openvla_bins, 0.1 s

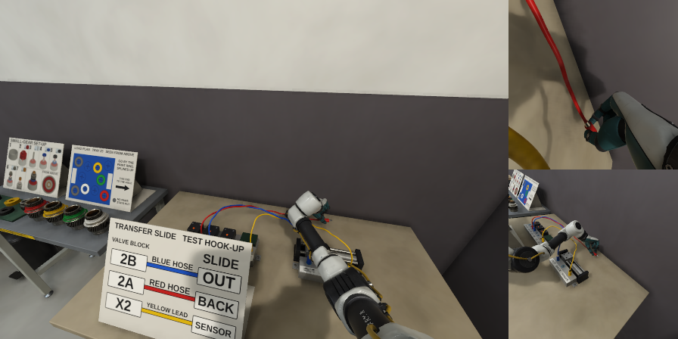R 314 225 859, 57 75 34, 12 -48 87, 3, tips 15 34 124, 16 60 126, 7 45 63, -10 43 56, -22 41 51. Base. Head -31 28. Camera 655, 1 -87 -49

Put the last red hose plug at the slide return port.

129 123 125 128 124 127 0 128 130 127 128 126 127 128 128 128 128 128 128 128 128 128 128 128 128 128 128
